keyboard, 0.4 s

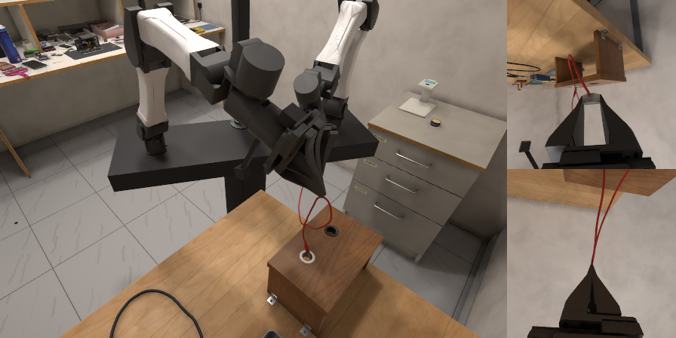R 107 315 319, 75 38 -55, 60 -3 80, 0. L 160 460 529, 8 48 -88, 100 2 9, 25. Camera 622, 1 65 76, 100 -1 0

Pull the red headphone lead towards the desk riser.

R> d3 f10 s3 k1 l1 L> x2
